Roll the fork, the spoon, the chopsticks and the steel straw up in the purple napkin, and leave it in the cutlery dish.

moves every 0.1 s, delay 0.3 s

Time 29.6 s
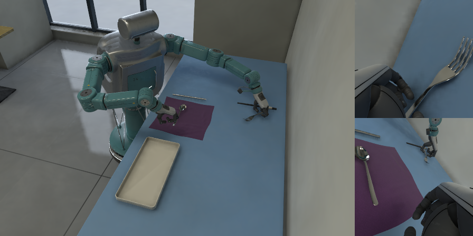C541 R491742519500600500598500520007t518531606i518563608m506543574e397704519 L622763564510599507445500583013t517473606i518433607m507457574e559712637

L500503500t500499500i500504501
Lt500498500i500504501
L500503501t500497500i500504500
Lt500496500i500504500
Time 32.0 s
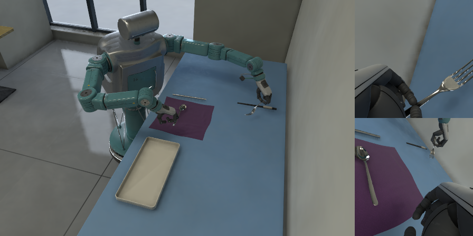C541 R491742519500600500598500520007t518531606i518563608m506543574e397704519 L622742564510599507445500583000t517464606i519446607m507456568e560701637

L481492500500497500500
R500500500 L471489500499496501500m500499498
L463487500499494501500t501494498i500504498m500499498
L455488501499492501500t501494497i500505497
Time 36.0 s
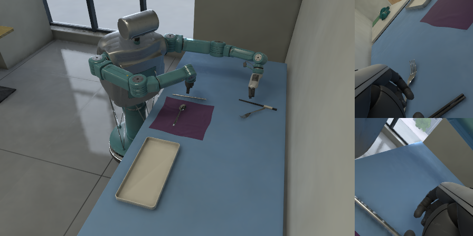C541 R520749603500600500524500597015t517526606i517568608m506543574e453704550 L611749590506600498534500594015t517474606i517432608m506456574e564706655

R500523500 L500524501
R500518500 L499519501
R500515500t500503500i500497500 L500515500t500497500i500503500
R500509500t501505500i501495500 L500509500t500495500i500505500
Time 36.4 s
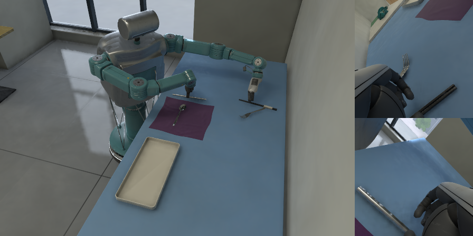C541 R520760603500600500524500597015t517526606i517568608m506543574e453711550 L612760591506600498535500594015t517474606i517432608m506456574e564711654

R500504500 L500504500
Ri500495500 Li500505500
R500502500i500495500 L501502500t500498500i500505500
Rt500502500 L501503500t500498500i500505500
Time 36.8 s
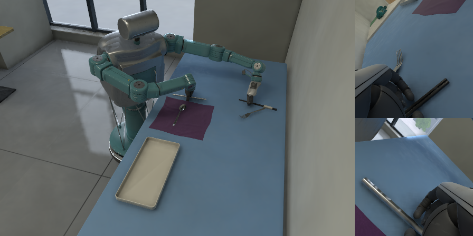C541 R520764603500600500524500597010t517529606i518564608m506543574e452713551 L612764591506600498535500594010t517471606i518436608m506456574e563713654

R500503499t500502500i501496500 Lt500497500i500504501
R500502499t500503500i501496501 Lt500497500i500504501
Rt500503500 L500502501t500497500i500504501
R500501499t500503500i500496501 Lt500497500i500505500
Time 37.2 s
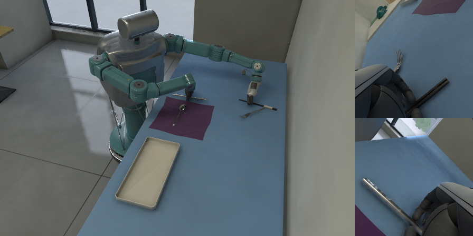C541 R520764603500600500524500597004t518532606i518560607m506543574e452713551 L612764591506600497535500594004t517468606i518441607m507456574e563713654

R500501499t500500499i500499500 L501501501t500501499i500501499
R500500499t500502498i500497498m500500498 L501501501t501498498i501503498m500500499
Rt501505497i501495497m500500497 L500500500t501495497i501505497m500500497
R500496500t501506497i501495497m500500497 L500496500t501493497i501506497
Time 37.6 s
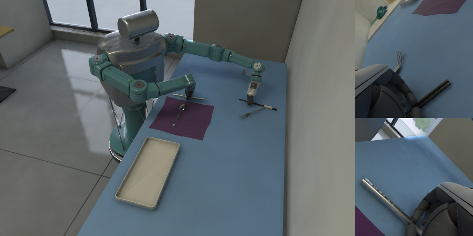C541 R520764603500600501524499597001t518534607i519556608m506543574e452713551 L612763591506600498535500594001t517466607i519444608m507456574e563713654

R500492500t501507497i501494497m500500497 L500492500t501493497i501507497m500500497
R500490500i501494497m500500497e501491499 L500490500m500500497
R500490500m500500497 L500490500t500492496m500500497
R500487500m500500497 L500487500m500500497
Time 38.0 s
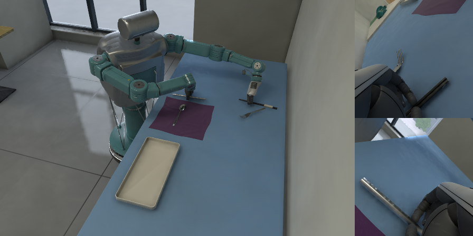C541 R520762603500600500524500597000t518535605i519555607m506544571e452712550 L612762591506600498535500594001t518466606i519444608m507456571e564712654

R500482500m500500497 L500482500
R500476500 L500476500m500500497e502486500
R500471500m500500497 L500471500
R500468500 L500468500m500500497
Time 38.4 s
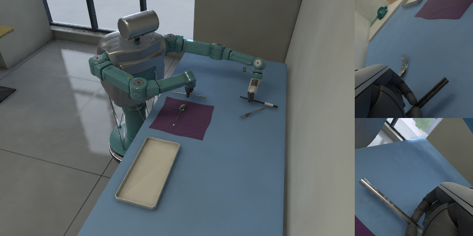C541 R520757603500600500524500597000t518535605i519555607m506544567e453710550 L612757591506600498535500594001t517466606i519444608m507456568e564711655

R500470500e501478501 L500470500
R500481500t500506498m500501498e501482501 L500481500
L499493500m500499499
R500500500
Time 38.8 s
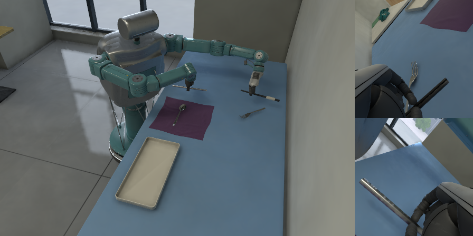C541 R520744603500600500524500597000t518535605i519555607m506544564e453701550 L612744591506600498535500594001t517466606i519444608m507456564e564703654

hold
R499500498 L498500499
R496500488 L489500496500496500500
R492499475500501500500 L477500492500492501500
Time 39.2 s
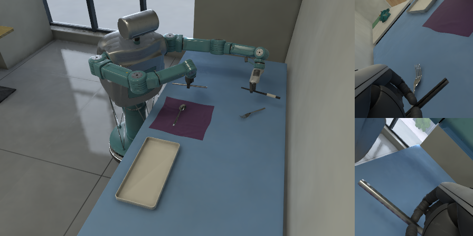C541 R520742603500600500524500597000t517535606i519555607m506545563e453699550 L612742591506600498535500594001t517466606i519444608m507455563e564702654

R488499464500503500500 L465499488500488501500
R485499456500506500500 L457499485500484501500
R483499448500510500500e468498469 L449499482500479501500e499498531
R481499442500512501500e464497469 L442498480499475501500e498494523
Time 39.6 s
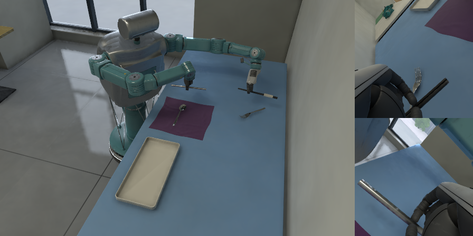C541 R518742596500600500526500597000t517535606i519555607m506545562e450700547 L605742589506600499527500596001t517466606i519444608m507455563e565704661

R479498438500514501500e461498471 L438498479499472502500
R479498437500515500500e460500474 L438499479499470502500
R479499436500516500500e460500478 L440499479499469502500
R479499436500517501500e462499483 L442498479499469502500t501493497i502508495
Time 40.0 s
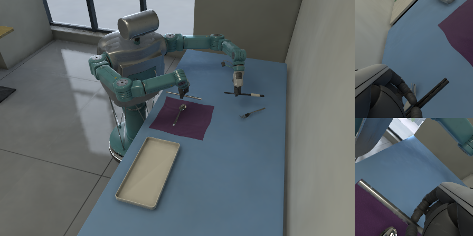C541 R509741570500600500542500591000t517535606i519555607m506545562e433700531 L580741580505600501490500599001t517466606i519444608m507455563e565704674

R479499437500517501500e465499486 L443498479500469502500
R479499437499517500500e469500489 L443498479500469501500
R479499436499516500500e472500492 L442499479500468500500
R479498437499515500500e479499494 L440498479501468500500e478490422
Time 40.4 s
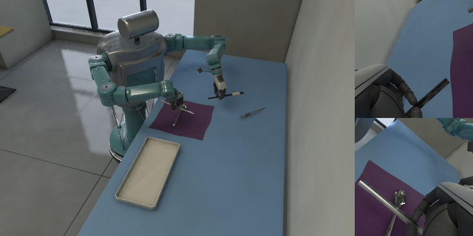C541 R501740546500600501561499580000t517535606i519555607m506545562e420700525 L558741573503600502453500588001t517466607i519444608m507455563e565702666

R481498439500513500500e486499496 L438499479501470500500e467477422
R482499443500511500500e492499498 L438499478501472499500e456464427
R484498451499508500500 L438498478501474499500e446458435
R486499460499504500500 L438499479501478500500e440462445
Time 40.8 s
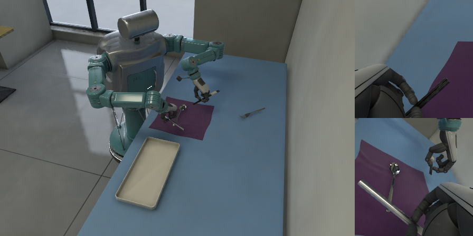C541 R490740516500600501579500562000t517535606i519555607m506545562e407700521 L529740563501600504416499554001t518466607i520445608m507455563e556697630

R490500468 L442507480500487500500e442472457
R492500475 L449517482e451487468
R496499486499501501500 L466529488e471514477
L482536494e490536485
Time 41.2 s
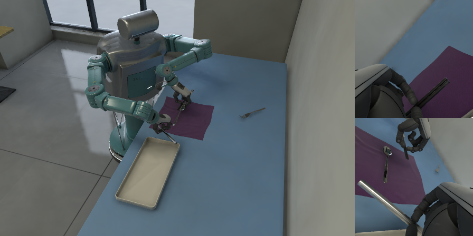C541 R484740498501600501583499556000t517535606i519555607m506545562e408699521 L504741555502600506403500526001t518466607i520445608m507455563e532682606

L494536499e501541492
L499530500e502533496
L500522500e503525499
L500516500t501494497i501506496e501519499
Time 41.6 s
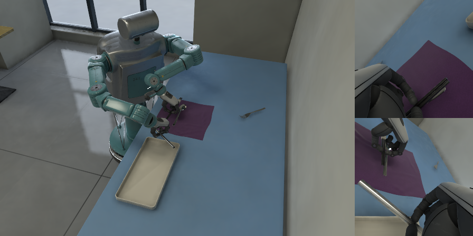C541 R483739495500600500583500555000t517535606i519555607m506545562e410699521 L494754551502600506403500526001t518466607i520445608m507455563e524692599

L500509500500499500500t500498499i500502499e501514500
L500504500t500501500i500499500e500509500
L499500500t500502500i500498500e500504500
L499499501t500503500i500497500
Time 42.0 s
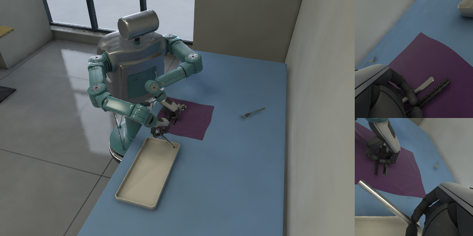C541 R483739495500600500583500555000t517535606i519555607m506545562e410699521 L494762551501600506403500526001t518466607i520445608m507455563e525699599

L498498501t500505500i499493500m500501504
L498496501t500502500i498494500m500502507
L498493500m500502507
L499488500t500499500m500500506
